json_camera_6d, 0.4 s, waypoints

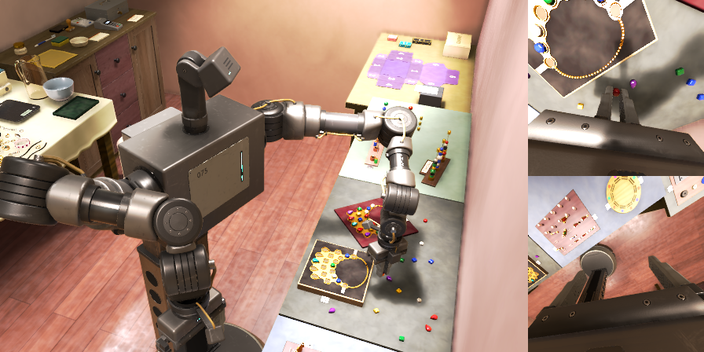R -126 315 920, 0 80 60, -66 45 -61, 110. L 363 291 1528, 0 80 60, 91 -25 33, 13. Camera 1206, 0 -80 -60
{"right": {"position": [-0.126, 0.315, 0.920], "rotation": [0.755, 0.396, -0.523, -0.656, 0.450, -0.606], "gripper": 0.110}, "left": {"position": [0.363, 0.291, 1.528], "rotation": [-0.413, -0.545, 0.730, 0.911, -0.249, 0.330], "gripper": 0.013}}

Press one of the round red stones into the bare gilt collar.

{"right": {"position": [-0.126, 0.315, 0.919], "rotation": [0.753, 0.396, -0.525, -0.658, 0.449, -0.605], "gripper": 0.110}, "left": {"position": [0.258, 0.273, 1.538], "rotation": [-0.093, -0.594, 0.799, 0.996, -0.054, 0.076], "gripper": 0.000}}
